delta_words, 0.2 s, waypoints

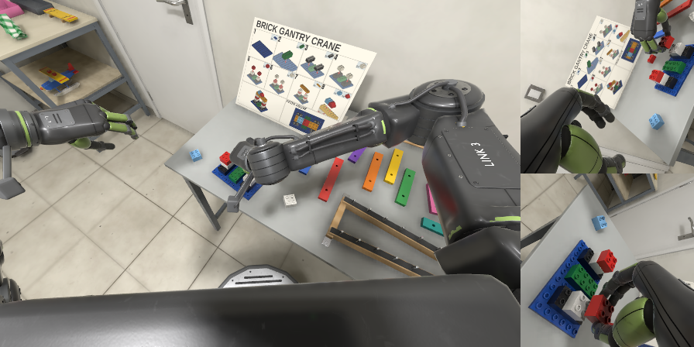R -21 477 323, 27 92 30, -76 1 65, 26, tips 15 26 124, 24 67 125, 6 67 125, -10 43 56, -22 42 51. L -325 352 320, 7 88 46, -86 29 -43, 44, tips 15 -17 124, 24 -76 125, 6 -77 125, -10 -40 66, -21 -39 59. Base. Head -3 57. Camera 1358, 0 84 54, 100 0 0

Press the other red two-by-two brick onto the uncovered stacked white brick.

R left 9 down 6 near 3 ccw 1 close 14t502521494i499489497m500490496r500499500l500500500 L right 1 tipaway 0 close 1t499500500i500501500r500500500l500500500 B500500500 E501500
